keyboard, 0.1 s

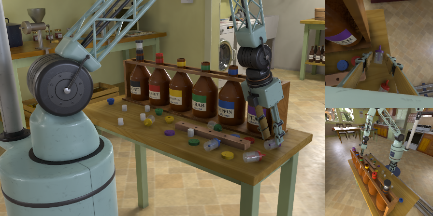R 405 528 1224, 30 94 17, 51 0 -86, 53. Camera 586, -1 32 95, 100 3 0

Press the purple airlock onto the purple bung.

> d1 f5 w2
